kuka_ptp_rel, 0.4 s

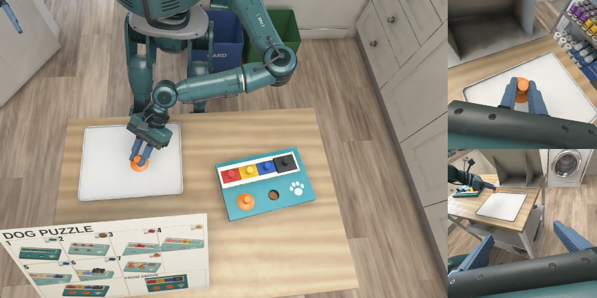R joints -32 42 74 131 -69 88 -31, 288 -392 243, 68 53 -51, 62 -79 0, 110. L joints 82 32 -94 106 -139 55 61, 551 21 107, 64 -35 -69, -48 -88 0, 20. Torso joints 372. Base. Camera 833 237 876, -41 3 -91, -8 99 7

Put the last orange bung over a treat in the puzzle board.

L: PTP_REL {A1 0.75, A2 12.41, A3 0.21, A4 4.56, A5 0.23, A6 0.14, A7 1.21}
L: GRIP(0.1)
